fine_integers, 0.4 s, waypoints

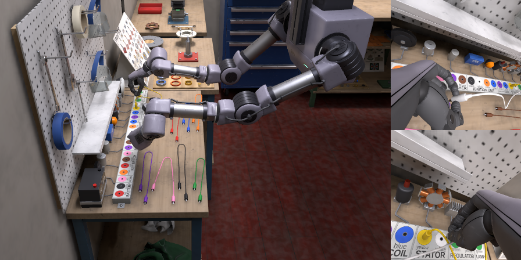R 683 -383 85, 5 0 -100, 85 -53 5, 0, tips 15 39 124, 21 48 124, 5 59 127, -12 43 56, -28 40 51. L 673 2 119, -37 -79 -49, -86 9 51, 1, tips 15 -34 108, 22 -55 109, 5 -45 63, -12 -43 56, -28 -40 51. Base. Camera 731 1296 1000, -16 -81 -56, -98 19 0
68300,-38269,8497,27218,15120,716,0,1507,3930,12376,2053,4830,12391,500,5871,12656,-1176,4270,5570,-2769,3988,5069,67322,245,11878,16085,-13492,3068,122,1490,-3384,10755,2160,-5517,10927,500,-4494,6289,-1177,-4277,5572,-2769,-3993,5103,0,0,0

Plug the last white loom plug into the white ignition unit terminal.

68300,-38269,7097,27190,15122,731,0,1705,5612,11690,2048,4188,12103,500,4548,11987,-1158,4215,5621,-2721,3887,5156,67322,245,11878,16107,-13495,3079,0,1657,-3910,10534,2062,-4937,10628,500,-4497,6281,-1152,-4186,5611,-2739,-3962,5135,-10,-35,-2
